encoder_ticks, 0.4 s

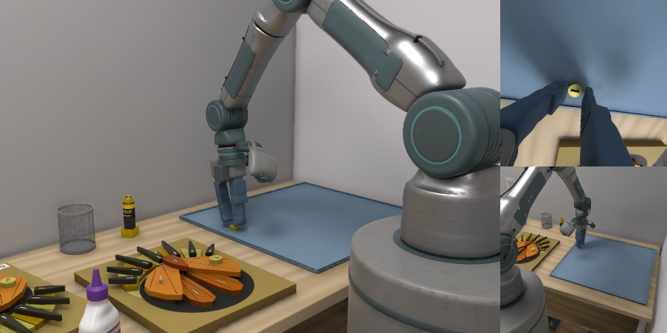R joints -9 51 92 0 47 -93, 586 86 34, -16 -3 -99, -96 -21 17, 27. Torso joints 281. Base. Camera -544 662 472, 86 -46 -24, -47 -88 0
1946,2624,3090,2043,2584,989,27,281,0,0,2048

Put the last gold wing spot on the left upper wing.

1947,2640,3086,2042,2573,985,27,281,0,0,2048
